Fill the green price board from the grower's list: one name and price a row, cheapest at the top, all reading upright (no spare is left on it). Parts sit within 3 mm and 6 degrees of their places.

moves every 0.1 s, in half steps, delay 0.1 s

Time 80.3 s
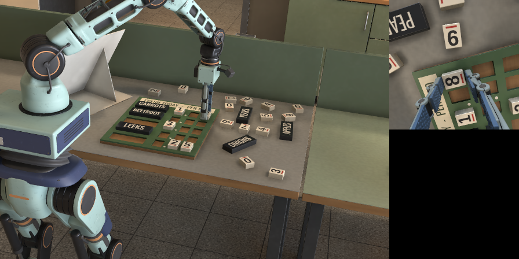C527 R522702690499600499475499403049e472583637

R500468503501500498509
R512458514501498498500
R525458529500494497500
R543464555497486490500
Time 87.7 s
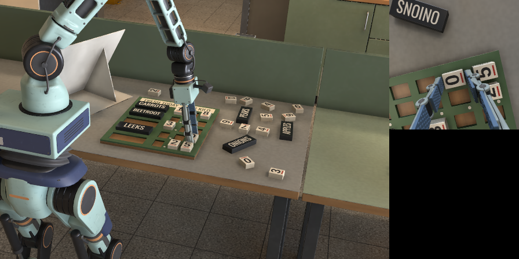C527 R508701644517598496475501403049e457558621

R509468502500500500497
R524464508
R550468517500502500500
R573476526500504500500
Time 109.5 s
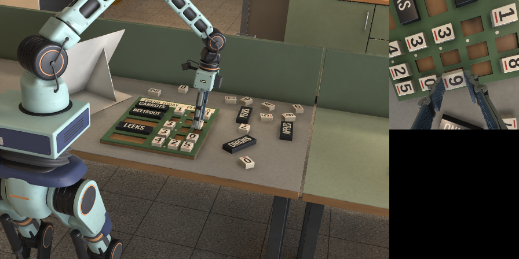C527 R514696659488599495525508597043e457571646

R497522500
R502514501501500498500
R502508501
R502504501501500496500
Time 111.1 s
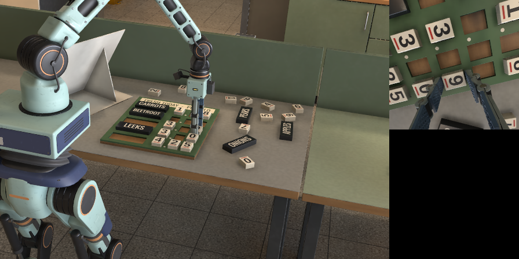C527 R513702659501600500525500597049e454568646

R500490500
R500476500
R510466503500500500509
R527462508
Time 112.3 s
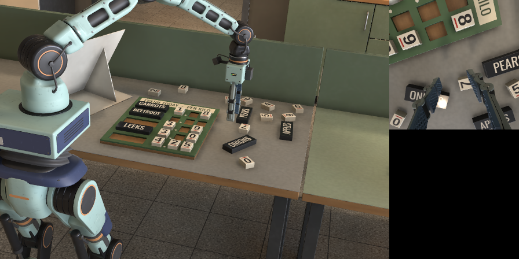C527 R546692670499600499532501595058e467585647

R550524513
R525528507
R510524503
hold
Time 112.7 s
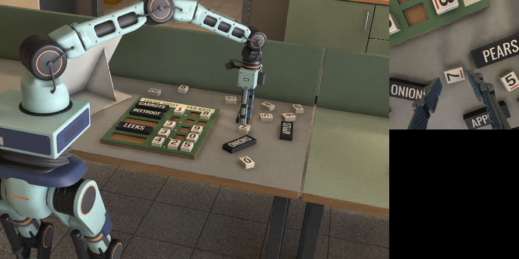C527 R555697672499600499533501594058e476601646

hold
hold
hold
R498512499
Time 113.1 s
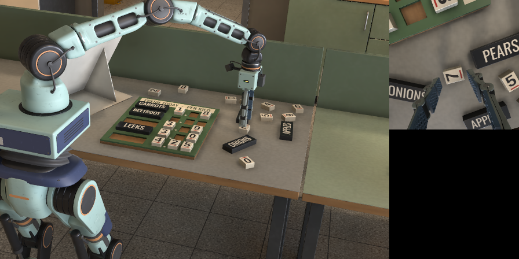C527 R556698672500600500533500594058e476601646

R498522499
R498526499
R501524498
R500518500
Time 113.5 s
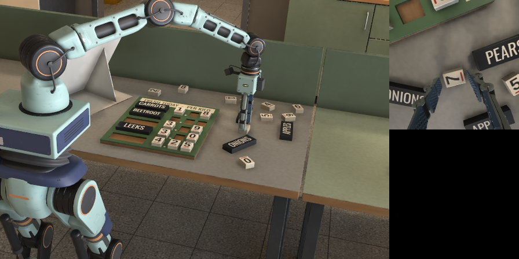C527 R555702672500600500533500594058e476603647

R500510500500500500460
R500504500500500500460
R500500500500500500460
R500500500500500500460
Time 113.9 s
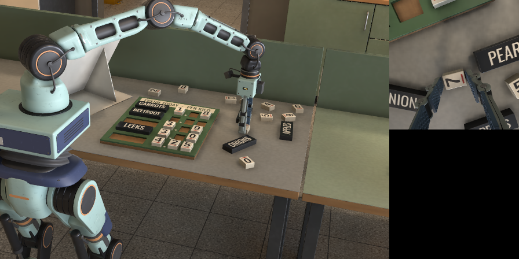C527 R555705672500600500533500594045e477604647

R500500500500500500490
R500500500500500500490
R500496500500500500490
R500482500
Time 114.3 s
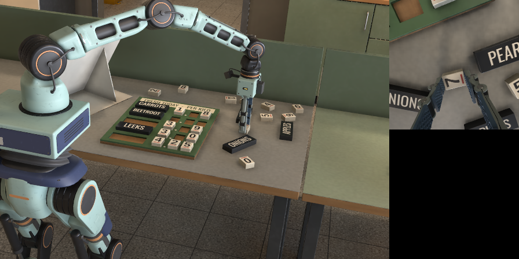C527 R555705672500600500533500594043e477605647

R498466499500498500500
R489452494500488500500
R478450489500474500500
R471458485501458498500
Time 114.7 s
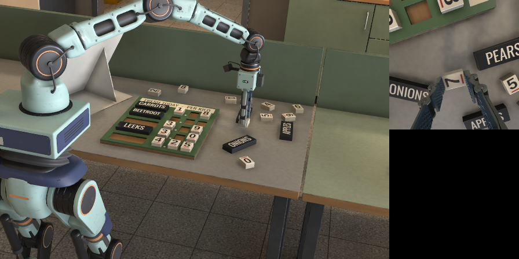C527 R554697671500600500527500596043e475599646

R469474484501444498500
R468484483501436498500
R468488483501438498500
R466490485501436498500
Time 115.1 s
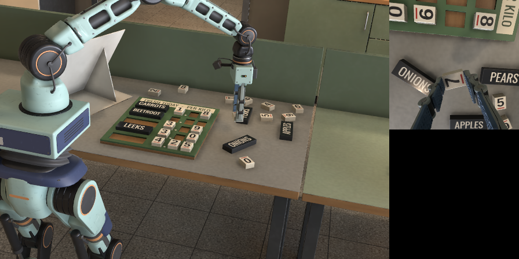C527 R547691668502600502484498599043e470585643

R466494485500436500500
R465496483500436500500
R465494483501438498500
R466492485503438500500
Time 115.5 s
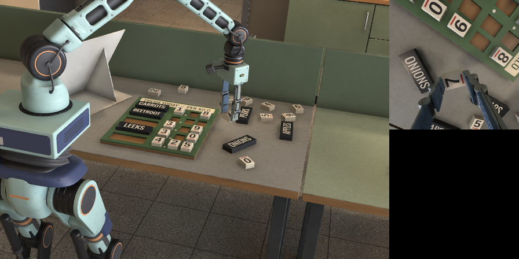C527 R539690664501600504439498579043e467576637

R465494483502436501500
R465496483502436501500
R464494485502436501500
R464494485502436501500
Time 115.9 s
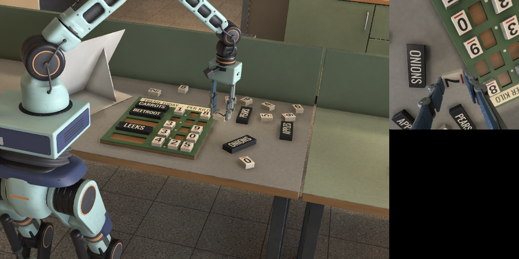C527 R531689661499600506409497541043e465570630

R464496485503438502500
R464496485503438502500
R464496485500436503500
R464498485500436503500
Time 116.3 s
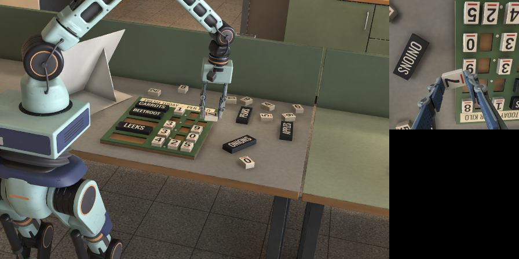C527 R523687657495600507400495494043e464565623

R462500484500436503500
R462500484500438503500
R462500484500438503500
R462504484502438504500
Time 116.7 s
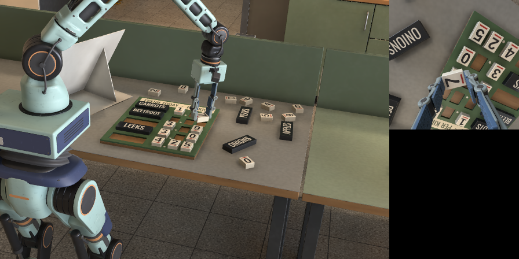C527 R515687654491600503415494447043e462562618

R464506485502438504500
R462506484500436503500
R462508484499436502500
R458518483498446503500
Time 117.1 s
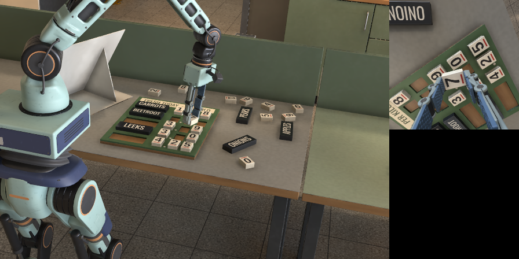C527 R507689650488599499450493413043e461561614

R456528482498458503500
R468532486500474503500
R486530492
R497520498500500500500
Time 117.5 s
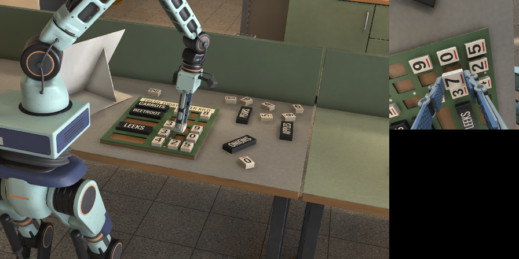C527 R499694647487599495476492403043e461560613

hold
hold
hold
R502512501
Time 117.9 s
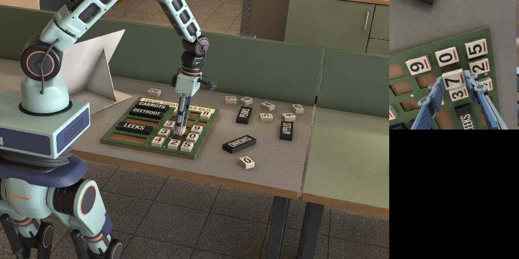C527 R499696647487599495475492403043e462561614

R502522501499500502500
R500522500
R500514500
R502508501501500498500
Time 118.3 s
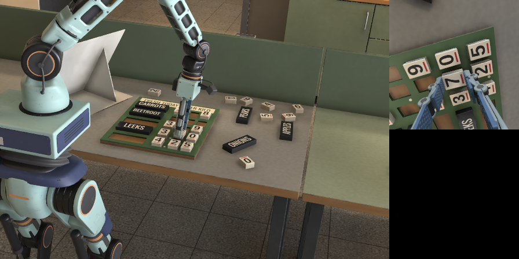C527 R499700647486599494475491404043e465564615

R503504502502500494500
R500504500505500486500
R497506498507500480500
R497506498506500485500
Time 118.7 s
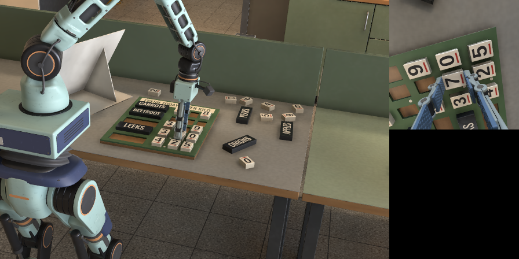C527 R499701647494600497475496403043e463562615

R498504499503500492500
hold
hold
R500502500500500500510
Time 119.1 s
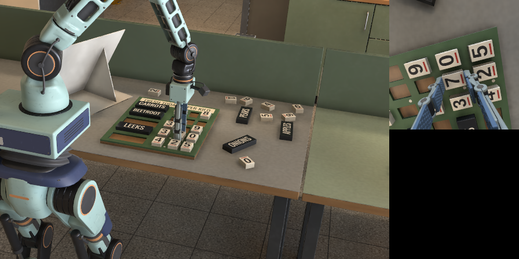C527 R499702646499600500475499403043e460560615

R500502500500500500506
hold
hold
R500496500
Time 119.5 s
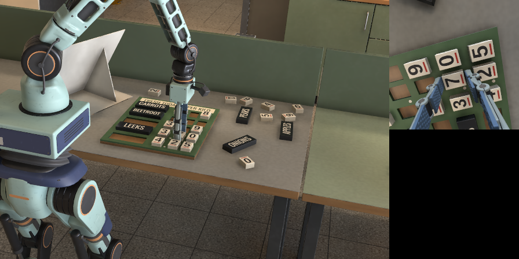C527 R499702647499600499475499403049e461560615

R500486500
R499472502500500500509
R501466516
R503466532500506500500
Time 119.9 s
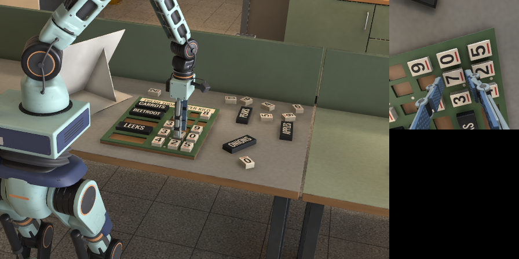C527 R499698647499600499475499403053e459558614

R507472558500518500500
R511480578500532500500
R516490592500540500500
R518494592500540500500
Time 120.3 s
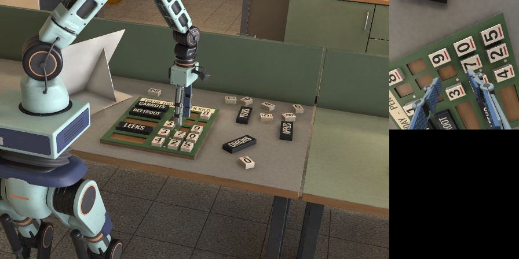C527 R500692661499600500458499409058e457558620

R520494593500540500500
R522492594500542500500
R519492587500536500500
R515490576501528498500
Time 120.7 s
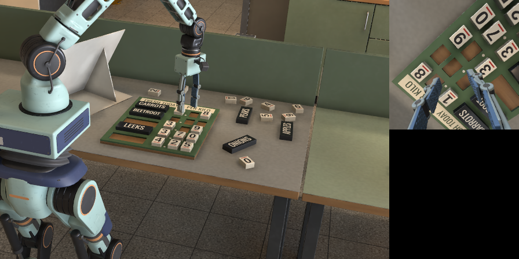C527 R504691679499600499435498424058e458564633

R511494558501516498500
R509496542503506500500
R506498522503502500500
R501500508
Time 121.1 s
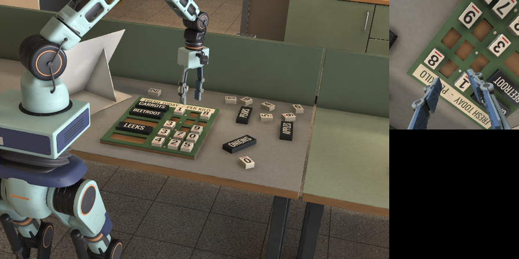C527 R507690693499600500425499434058e459569641

hold
hold
hold
B500498500
B500495500
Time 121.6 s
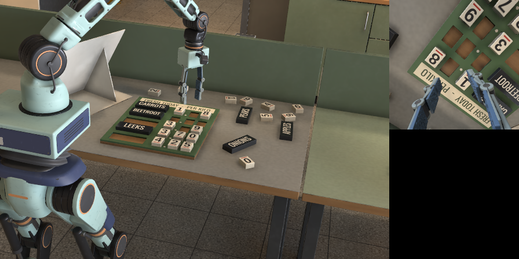C527 R507690694499600500425499434058e459569641

B500491500
B500488500
B500484500
B500481500
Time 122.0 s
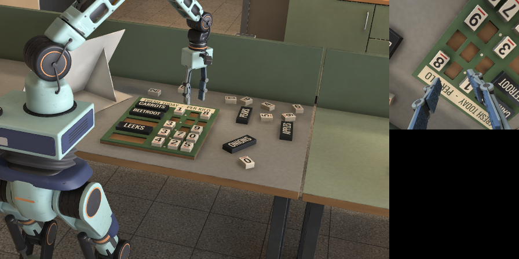C527 R511690692499600500425500434058e462569640

B500478500
B500475500
B500472500
B500470500
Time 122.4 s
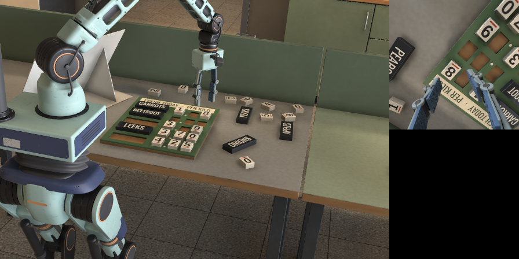C527 R521690690499600500425500434058e471569638

B500468500
B500466500
B500464500
B500463500
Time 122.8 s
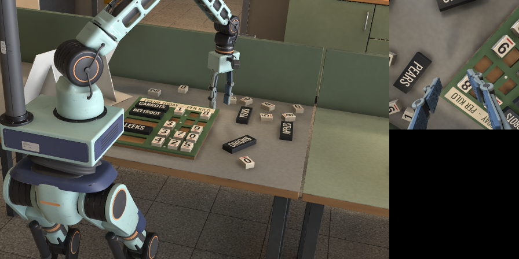C527 R535690686499600500425500434058e485569634

B500463501
B500462501
B500462500
B500462500
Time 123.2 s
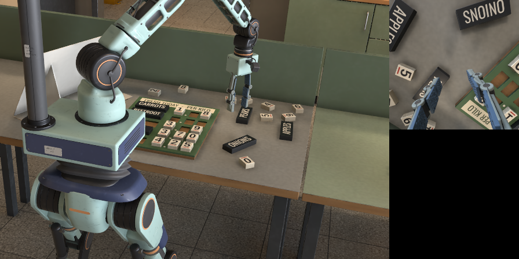C527 R551690682499600500425500434058e501569629

B500462500
B500463500
B500464500
B500466500
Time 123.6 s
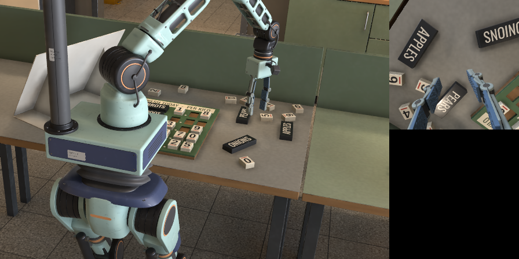C527 R567690677499600500425500434058e517569625

B500468500
B500470500
B500472500
B500475500
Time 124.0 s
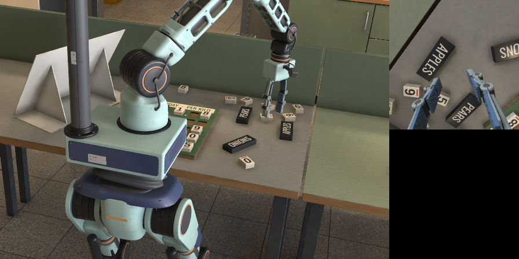C527 R580690674499600500425499434058e531569621

B500478500
B500481500
B500484500
B500488500
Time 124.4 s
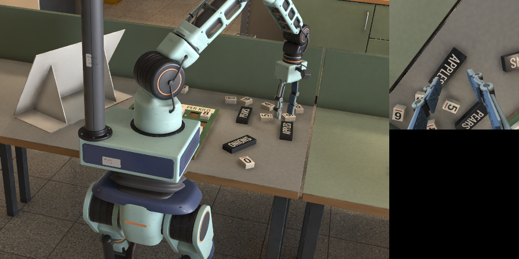C527 R590690671499600500425499434058e541569619

B500491500
B500494500
hold
hold
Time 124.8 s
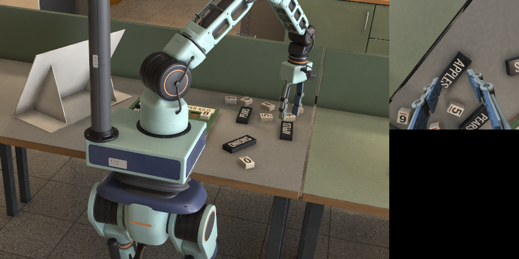C527 R593690670499600500425499434058e545569617

R500500503
R507500520500506500500
R515500544500514500500
R520500566500526500500
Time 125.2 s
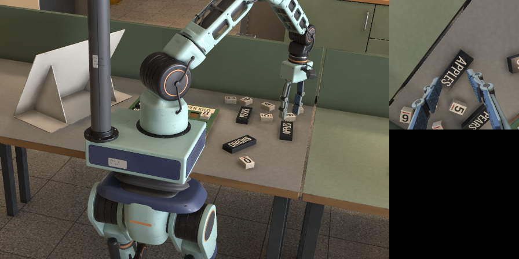C527 R594690673499600500423500437058e545570619

R522502580500534500500
R518506586500536500500
R512514587501536498500
R509524574500528497500
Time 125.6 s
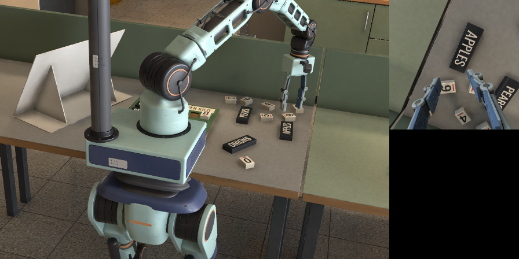C527 R598690691499600500409499458058e546581629

R507530553501518498500
R505532529501510498500
R503528510
R500516503
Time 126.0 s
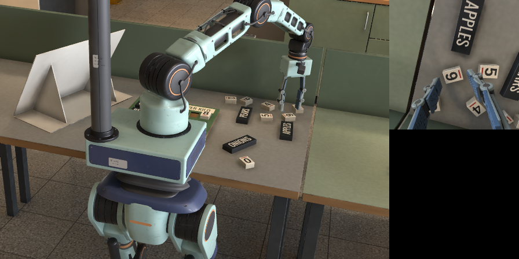C527 R599697701500600499405499470058e546595638

hold
R500500500
hold
R500502500
R502512501
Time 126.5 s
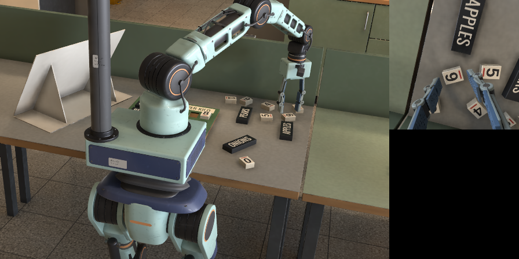C527 R599698701500600500405500469058e547596639

R503522502500498500500
R503526502
R500524500
R498518499
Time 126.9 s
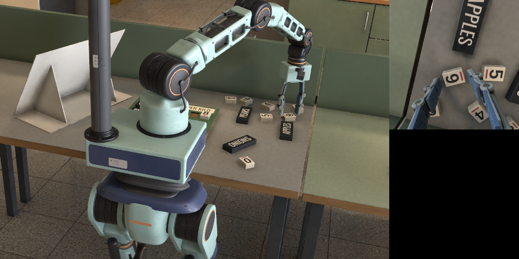C527 R600702701500600500405500469058e547598640

R500510500
hold
hold
R500500500500500500460
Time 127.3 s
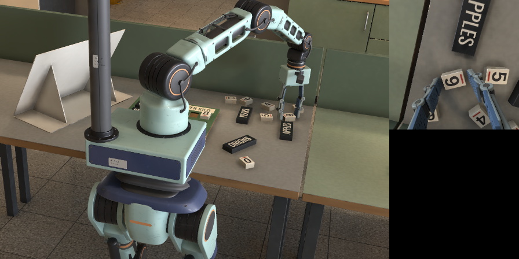C527 R600705701500600500405500469058e548600640

R500500500500500500460
R500500500500500500460
R500500500500500500460
R500500500500500500490
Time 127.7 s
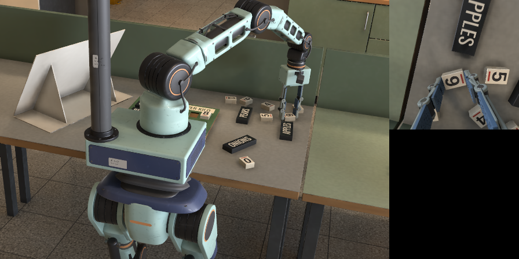C527 R600705701500600500405500469043e548600640

R500500500500500500490
R500498500500500500490
R500484500
R496468499
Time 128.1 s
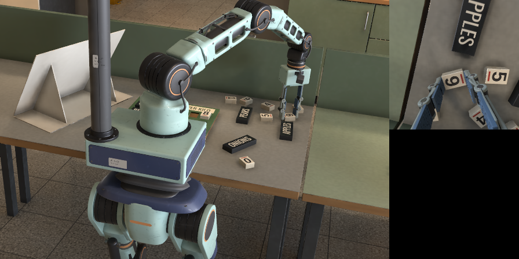C527 R600705701500600500405500469043e547600640

R479460494
R457464490502496501500
R431470485500484503500
R410476480499472504500
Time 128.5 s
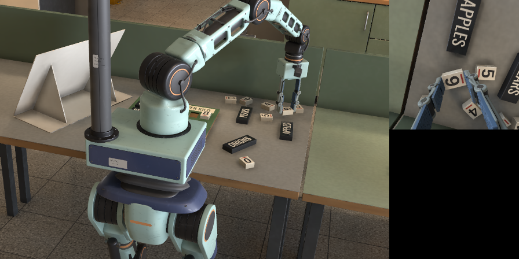C527 R595697700500600501405500467043e545590638

R397480477501466506500
R395484476501464506500
R398488473501462506500
R399490471500462507500
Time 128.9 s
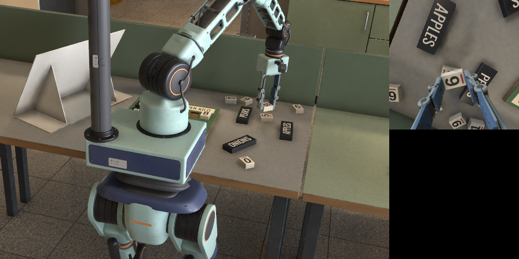C527 R574693695497600502416499446043e537574632

R397490470500464507500
R397490470500464507500
R396492472500464507500
R396494472500464507500
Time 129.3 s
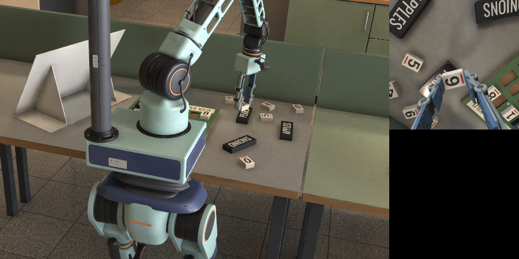C527 R551691688493600501435496424043e531564626

R398496473498464506500
R398498476498466506500
R395502476498466506500
R400506477499468504500
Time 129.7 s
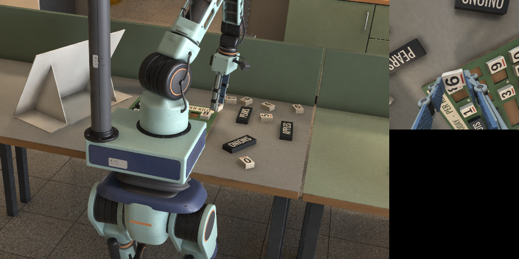C527 R528690682489599498458494409043e524558623

R414512480499478504500
R431518485498490503500
R457526490499496502500
R482528497
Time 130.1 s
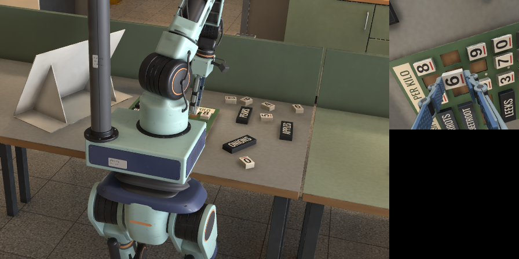C527 R509692678488599495474492404043e519556625

R496516499
R500504500
hold
hold
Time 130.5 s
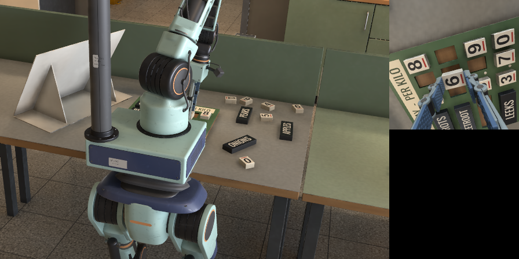C527 R507696677487599495475492404043e519558627

R504512501
R506524502500498500500
R503522502
R502514501
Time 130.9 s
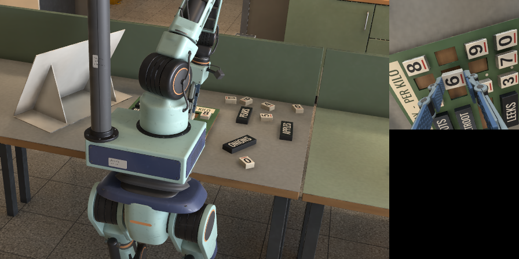C527 R507699677487599495475492403043e520559629

R502508501501500498500
R503504502504500495500
R500504500505500486500
R496506499507500480500
